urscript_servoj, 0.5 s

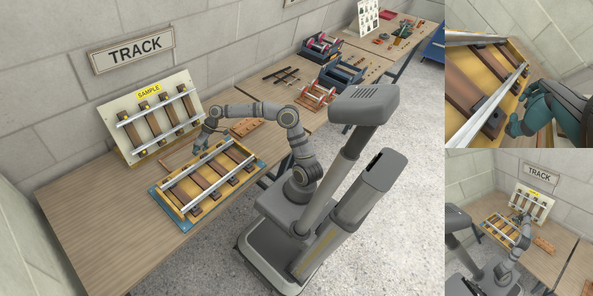R joints 15 37 46 81 14 56 -75, 489 252 63, 0 6 -100, 0 100 6, 17, tips 14 19 91, 14 59 92, 5 37 62. Torso joints 418. Base. Camera -126 750 969, 46 -49 -74, -69 -72 4
servoj([0.2563, 0.6437, 0.8028, 1.4140, 0.2455, 0.9759, -1.3143])
rq_move(203)
set_thumb([0.014, 0.019, 0.091])
set_index([0.014, 0.059, 0.092])
set_middle([0.005, 0.037, 0.062])
set_torso([0.418])
set_base([0.000, 0.000, 0.0000])

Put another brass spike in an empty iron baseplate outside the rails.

servoj([0.5545, 0.6580, 0.7876, 1.3939, 0.2710, 1.1851, -1.5688])
